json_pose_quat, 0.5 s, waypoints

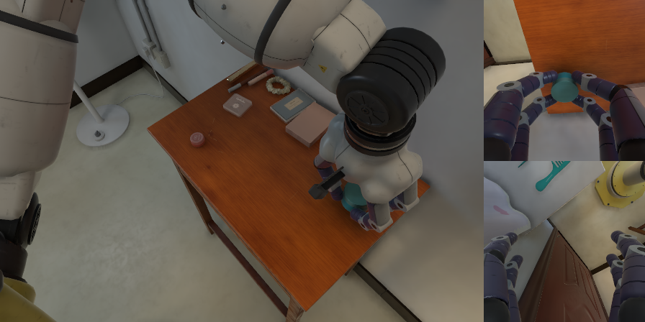R 345 -647 208, 0 0 -100, 0 100 0, 202, tips 29 -117 235, 29 116 235, -29 116 235, -29 -116 235. L 677 393 62, 14 7 -99, -49 87 0, 28, tips 30 27 233, 29 -27 233, -29 -27 233, -29 28 234. Camera 474 119 652, -4 55 -84, 99 -8 -9
{"right": {"position": [0.345, -0.647, 0.208], "rotation": [0.000, 0.000, 1.000, 0.000], "gripper": 0.202, "thumb": [0.029, -0.117, 0.235], "index": [0.029, 0.116, 0.235], "middle": [-0.029, 0.116, 0.235], "ring": [-0.029, -0.116, 0.235]}, "left": {"position": [0.677, 0.393, 0.062], "rotation": [0.075, -0.251, 0.965, 0.018], "gripper": 0.028, "thumb": [0.030, 0.027, 0.233], "index": [0.029, -0.027, 0.233], "middle": [-0.029, -0.027, 0.233], "ring": [-0.029, 0.028, 0.234]}}

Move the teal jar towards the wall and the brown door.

{"left": {"position": [0.706, 0.442, 0.062], "rotation": [0.075, -0.282, 0.956, 0.021], "gripper": 0.014, "thumb": [0.030, 0.018, 0.230], "index": [0.029, -0.012, 0.227], "middle": [-0.029, -0.012, 0.228], "ring": [-0.029, 0.011, 0.228]}}
